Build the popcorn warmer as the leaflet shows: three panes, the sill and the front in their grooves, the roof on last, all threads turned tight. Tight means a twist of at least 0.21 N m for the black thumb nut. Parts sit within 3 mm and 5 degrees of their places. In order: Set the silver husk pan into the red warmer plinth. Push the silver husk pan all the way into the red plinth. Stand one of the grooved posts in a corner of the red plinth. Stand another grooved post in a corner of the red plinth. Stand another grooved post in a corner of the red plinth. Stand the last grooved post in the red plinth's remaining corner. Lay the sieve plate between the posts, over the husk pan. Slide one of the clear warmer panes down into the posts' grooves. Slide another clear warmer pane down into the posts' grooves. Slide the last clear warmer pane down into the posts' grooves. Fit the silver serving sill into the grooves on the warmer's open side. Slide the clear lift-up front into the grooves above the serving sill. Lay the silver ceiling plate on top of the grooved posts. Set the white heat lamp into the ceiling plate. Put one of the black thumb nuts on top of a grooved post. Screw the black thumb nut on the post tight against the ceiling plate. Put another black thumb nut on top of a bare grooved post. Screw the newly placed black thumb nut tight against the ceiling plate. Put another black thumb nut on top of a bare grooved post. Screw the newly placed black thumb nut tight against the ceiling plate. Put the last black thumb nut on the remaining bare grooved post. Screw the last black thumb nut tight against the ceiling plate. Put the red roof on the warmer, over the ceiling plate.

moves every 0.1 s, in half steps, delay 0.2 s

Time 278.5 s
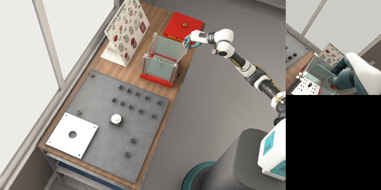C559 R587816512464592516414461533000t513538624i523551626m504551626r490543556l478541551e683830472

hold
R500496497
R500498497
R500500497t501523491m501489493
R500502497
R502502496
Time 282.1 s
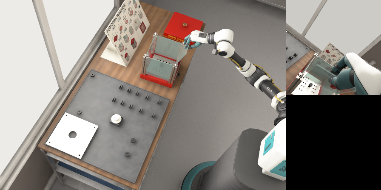C559 R587816511464592515414461533000t513538624i523551626m505552625r490543556l478541551e683830472

R501494499501500501500
hold
R502496496
hold
hold
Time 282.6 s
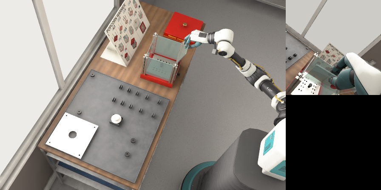C559 R587816512464592515414461533000t513538624i523551626m505552625r490543556l478541551e684830472

R502496496500502500500t502523491m500490495
R503498494497504500500
R503498494496504501500
hold
R503496497
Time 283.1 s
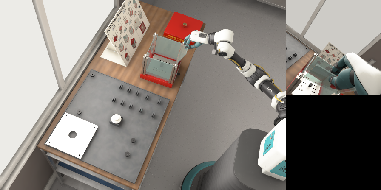C559 R587816511464592514415461535000t513538624i523551626m505552626r490543556l478541551e684830472

hold
hold
hold
R500494497500504500500
R497494497m500489494
R497494497503504500500
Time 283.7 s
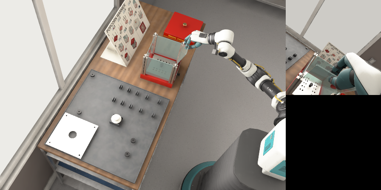C559 R587816511464592514415461536000t513538624i523551626m505552626r490543556l478541551e685830472

R499494499503504500500
hold
hold
R502496496
hold
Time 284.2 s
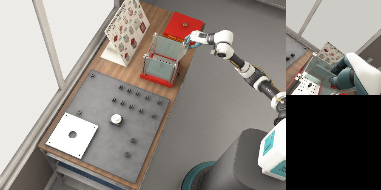C559 R587816512464592516416461538000t513538624i523551626m504552625r490543556l478541551e683831471

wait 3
R502494496500498500500
hold
R501496499501498499500
R501498499
R500500497
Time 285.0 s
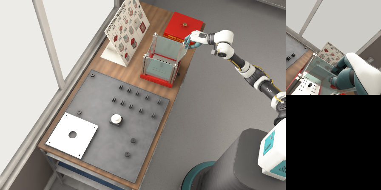C559 R587816512464592516416461537000t513538624i523551626m504552625r490543556l478541551e683831471

R502502496
R502502496m501488494
R504500496
R506498495
R506498495
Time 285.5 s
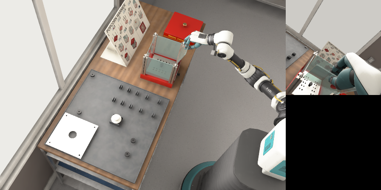C559 R587818512465592516416461537000t513538624i523551626m505552626r490543556l478541551e684831471

R504496496
R497496500497500494500
R489494502495500489500
R479494506493500481500
R471496508492500474500
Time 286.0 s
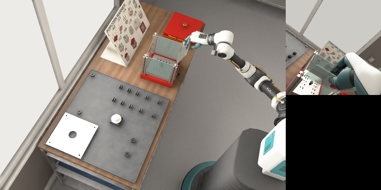C559 R587818512468594514414465538000t513538624i523551626m505552626r490543556l478541551e680831471

R464498509490500469500
R463500507490500469500
R474498502494500479500
hold
hold
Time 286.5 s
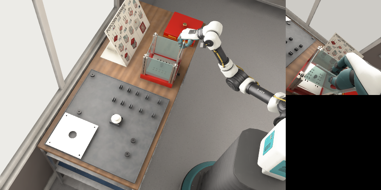C559 R579819514491599505409489539000t513538624i523551626m505552626r490543556l478541551e651825463

hold
hold
R500500497
R500508497
R503522497
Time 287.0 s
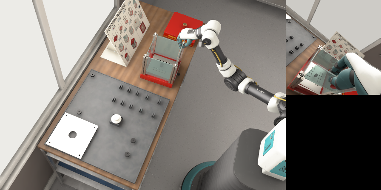C559 R580819514491599506409490540000t513538624i523551626m505552626r490543556l478541551e651825463

R503536497
R503552497
R501566499
R501574499
R502572496
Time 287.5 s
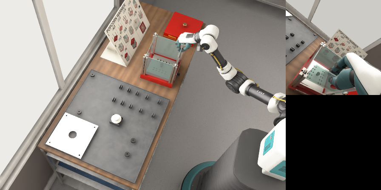C559 R580831514491599506409490540000t513538624i523551626m505552626r490543556l478541551e656832462

R502560496
R502544496
R500524497t503522491m500488493
R500510497
R503502497
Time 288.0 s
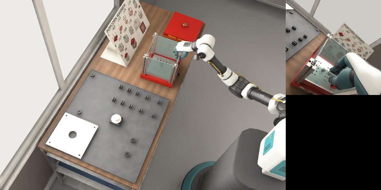C559 R580846514491599506409490540000t513538624i523551626m504552626r490543556l478541551e661839460

R503498497m503487492
hold
hold
Rt502523491m497491495
Rt501512496i499494498m498495497
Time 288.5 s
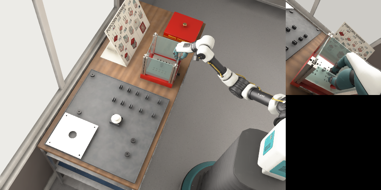C559 R580847515491599506409489540000t514537625i523550626m509551625r490543556l478541551e662839460

Rt499500500i499500500m500499500
Rt500498500i500503501m501502500
Rt500496500i500505501m501504500
Rt501490499i500511500m501513500r500499502l500499501
Rt501489499i500512499m499514499r500498506l500498505
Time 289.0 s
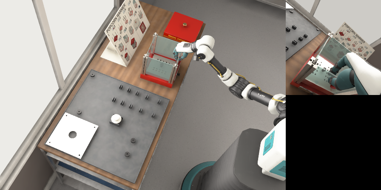C559 R580847514491599506409490540004t513535625i522553626m509554626r490543556l478541551e662839460

Rt501496500i500508499m499509500r500499504
Ri501505499m498502500r500497504
Rm498499500r500499505l501500502
hold
Rm499499500l501500502
